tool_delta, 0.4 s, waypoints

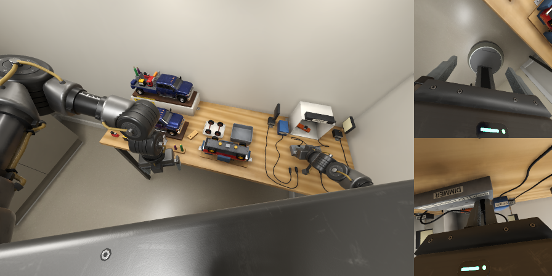R 517 766 420, 5 68 74, -100 0 6, 11. L -169 587 226, 0 100 0, 99 0 14, 110. Base. Camera 813, 0 84 54, 100 0 0

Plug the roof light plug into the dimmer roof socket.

R505500504500503500489 L502503501500500500500 B500500500
